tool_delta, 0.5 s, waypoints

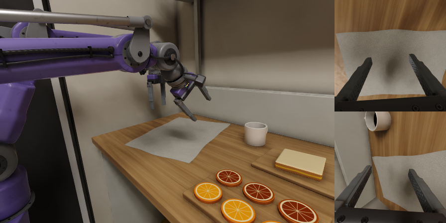R 105 154 611, 49 73 48, -64 68 -37, 80. L -53 177 814, 0 100 0, 53 0 85, 80. Camera 310, -2 25 97, 100 7 0

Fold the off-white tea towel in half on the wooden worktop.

R459486540504485465500 L514525521501500507500
